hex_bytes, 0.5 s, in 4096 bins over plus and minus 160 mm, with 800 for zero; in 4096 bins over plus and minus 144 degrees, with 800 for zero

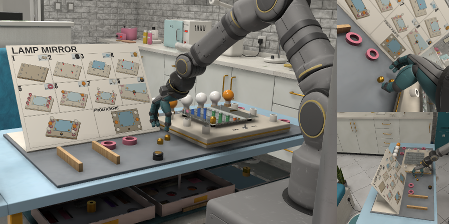R -7 330 1168, 0 100 0, -58 0 82, 42, tips 13 12 104, 20 66 105, 5 66 105. Base. Camera 1234, 1 24 97, 100 -4 0

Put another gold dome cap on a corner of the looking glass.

7F78009E37F97FE7F9AF98018437FA7FA7D38008007D37FA800800800
